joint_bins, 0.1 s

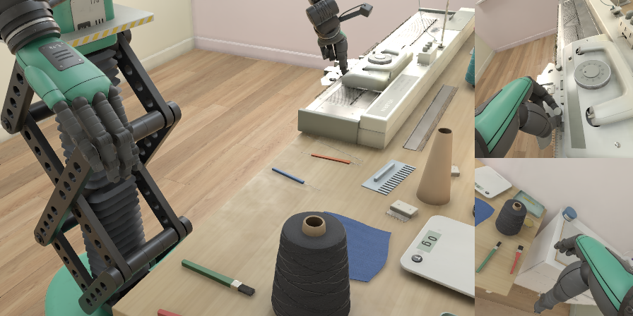R joints 84 90 -92 131 -126 56 -128, 421 -308 287, 0 0 -100, 100 0 0, 96, tips 15 -12 123, 21 106 124, 4 106 125, -13 107 122, -28 104 102. L joints 15 86 -59 94 39 -66 157, 286 615 72, 23 11 -97, 45 -89 0, 1, tips 13 -35 123, 16 -58 124, 7 -44 66, -9 -40 59, -21 -41 53. Torso joints 329. Camera 897 -634 586, -54 68 -50, 79 61 -4

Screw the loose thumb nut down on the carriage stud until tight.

128 128 128 128 128 128 128 255 128 128 128 128 128 128 128 128 128 128 128 128 128 128 128 125 132 126 131 122 138 125 0 128 128 128 128 128 128 128 128 127 128 128 128 128 128 128 128
